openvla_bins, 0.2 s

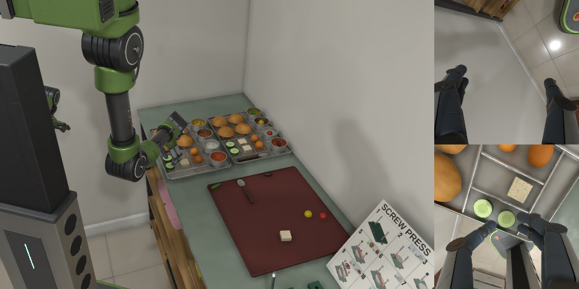R -196 58 1761, 6 74 67, 76 40 -51, 34, tips 0 -26 145, 12 25 146, -12 25 147. L -688 -18 1802, 0 52 85, -36 80 -49, 126, tips 0 75 145, 12 -74 147, -12 -74 147. Base. Camera 2002, 3 -80 -59

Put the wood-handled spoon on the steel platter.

148 121 111 124 117 116 52 128 130 128 128 126 128 128 125 128 128 128 128 128 128 128 255 128 128 128 128 128 128 128 128 128 128 128 128
